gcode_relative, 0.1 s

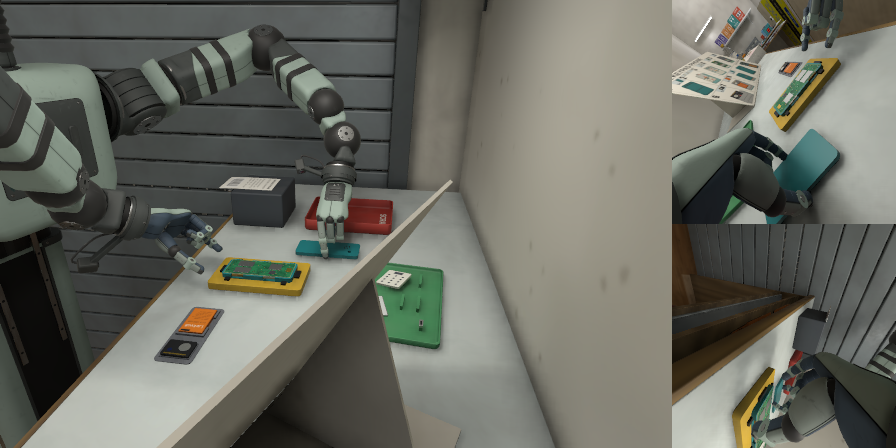R 330 85 40, 74 21 -64, -28 96 0, 40, tips 12 3 104, 13 75 105, 5 36 63, -8 34 56. L 469 250 14, 0 -1 -100, -28 96 -1, 30, tips 12 -9 104, 12 -67 105, 5 -38 52, -8 -36 47. Base. Camera 773 -390 376, -37 83 -41, 91 41 1

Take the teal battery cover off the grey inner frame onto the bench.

T1 G91 G1 X0.0 Y0.0 Z0.0 A0.0 B0.0 C0.0 S39.5
T2 G91 G1 X-0.1 Y0.1 Z-1.1 A0.0 B0.0 C0.0 S15.2
T2 M100 (thumb) -0.2 4.8 0.6
T2 M100 (index) -0.6 -4.4 0.6
